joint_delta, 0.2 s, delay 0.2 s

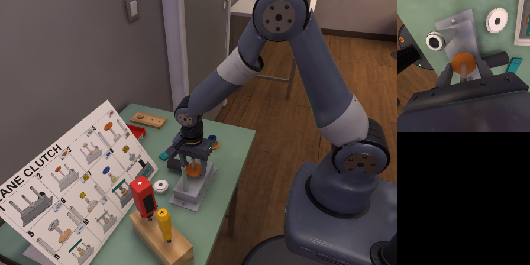R joints -5 42 97 0 41 -87, 476 34 881, -1 0 -100, 100 2 -1, 56. Torso joints 532. Base. Camera 204 578 1533, 32 -70 -64, -92 -40 -3

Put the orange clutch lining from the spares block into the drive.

R500510502499489501490 B500500500
